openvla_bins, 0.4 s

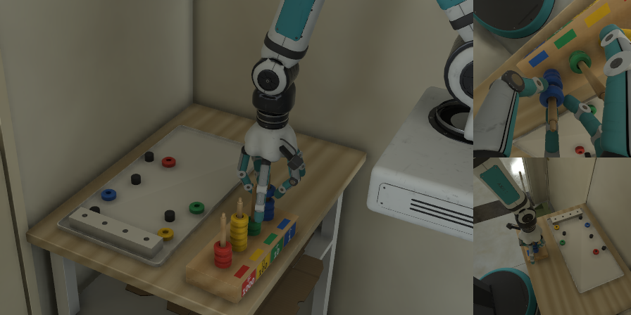R 61 60 1408, -3 84 53, -86 -29 41, 31, tips 0 -22 146, 89 -29 145, 14 19 147, -14 20 146, -89 -29 145. Base. Camera 915, 3 -85 -53

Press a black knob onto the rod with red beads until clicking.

111 83 104 129 119 123 67 128 123 128 141 125 120 130 131 128 126 131 128 114 124 120 128 128 128
